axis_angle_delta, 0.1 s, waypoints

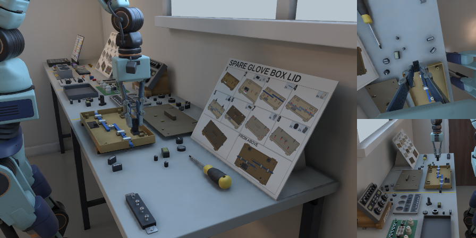R 352 -264 116, 0 0 -100, -100 3 0, 19. Base. Camera 87 -1110 422, 41 85 -33, 90 -44 -1

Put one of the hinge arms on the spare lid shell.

position: 3.7 7.2 -0.3; rotation: 0.87 -0.48 0.12 0.2; gripper: 0.0
base: 0.0 0.0 0.0
